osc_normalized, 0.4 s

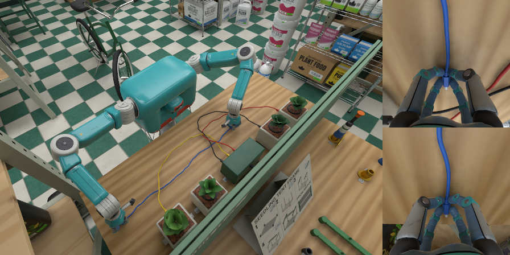R 391 -614 834, -1 -15 -99, 67 -74 10, 17, tips 0 -13 123, 14 0 123, 0 18 124, -17 0 124. L 440 195 834, 1 14 -99, -75 -65 -10, 18, tips 0 14 123, 14 0 123, 0 -17 124, -17 0 124. Base. Camera 770 -479 1791, -43 41 -80, 72 69 -3

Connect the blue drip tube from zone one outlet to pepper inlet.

[0.001, 0.002, 0.011, 0.000, 0.000, 0.000, 1.00, 0.000, 0.026, -0.018, -0.037, 0.000, -0.024, 0.000, -0.077, -0.023, 0.078, 0.000, -0.023, -0.001, -0.003, 0.011, 0.000, 0.000, 0.000, 1.00, 0.000, -0.035, -0.017, -0.034, 0.000, -0.022, 0.000, 0.071, -0.028, 0.071, 0.000, -0.029, 0.000, 0.000, 0.000]
